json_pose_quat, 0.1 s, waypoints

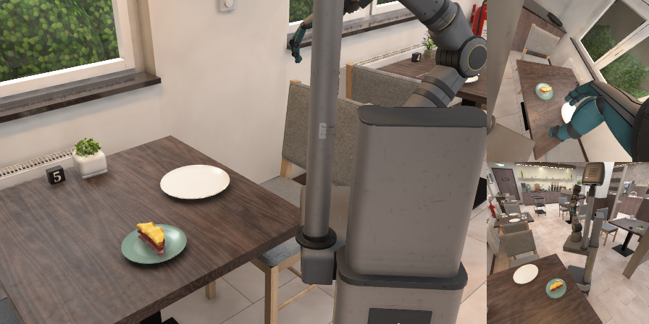R 72 172 533, -5 1 -100, 18 98 0, 55, tips 13 6 104, 18 73 106, 3 73 105. Camera -937 220 806, 88 9 -46, 9 -100 -2
{"arm": {"position": [0.072, 0.172, 0.533], "rotation": [0.024, -0.088, -0.996, -0.002], "gripper": 0.055, "thumb": [0.013, 0.006, 0.104], "index": [0.018, 0.073, 0.106], "middle": [0.003, 0.073, 0.105]}}

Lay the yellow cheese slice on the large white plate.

{"arm": {"position": [0.105, 0.228, 0.496], "rotation": [-0.009, -0.045, -0.999, 0.020], "thumb": [0.012, 0.006, 0.105], "index": [0.018, 0.074, 0.106], "middle": [0.003, 0.074, 0.106]}}
